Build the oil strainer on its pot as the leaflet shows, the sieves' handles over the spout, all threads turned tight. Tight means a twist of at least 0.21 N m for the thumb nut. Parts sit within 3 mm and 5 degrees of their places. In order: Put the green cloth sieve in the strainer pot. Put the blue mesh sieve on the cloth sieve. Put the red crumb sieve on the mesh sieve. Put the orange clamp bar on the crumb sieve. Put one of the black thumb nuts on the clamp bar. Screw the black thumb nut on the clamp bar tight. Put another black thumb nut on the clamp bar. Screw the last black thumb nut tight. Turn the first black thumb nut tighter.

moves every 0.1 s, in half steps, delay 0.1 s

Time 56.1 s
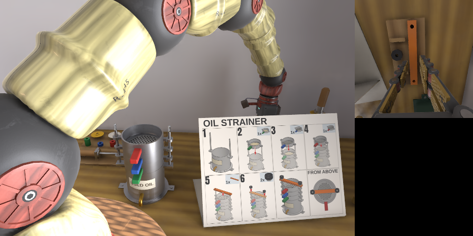C526 R583620437500600500510500600029e524495369

R503540497
R502528499
R497512499
hold
hold
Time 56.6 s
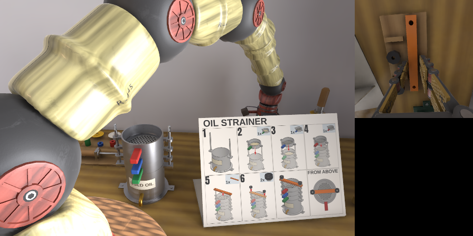C526 R584628437500600500510500599029e526500370

hold
R499496498500500500471
hold
hold
hold
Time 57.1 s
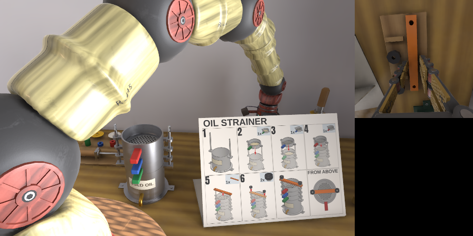C526 R584627437500600500510500599029e526500370

hold
R497496499
hold
hold
hold
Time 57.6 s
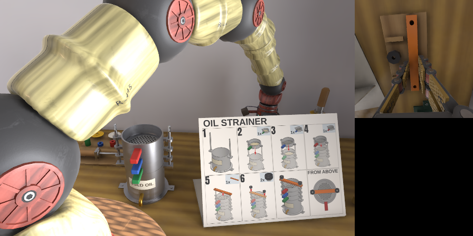C526 R584627437500600500510500599021e526500370

hold
R497492499
R497468499
R495438498
R486400497
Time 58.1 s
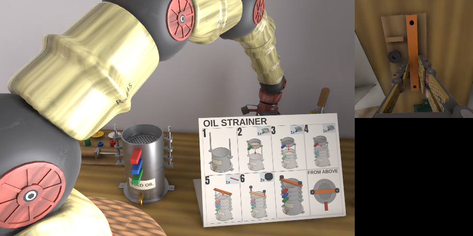C526 R584624437500600500510500599021e526499369

R470382495500498500500
R454374498500494500500
R436382497498492501500
R419394497498494501500
R406404494498496501500
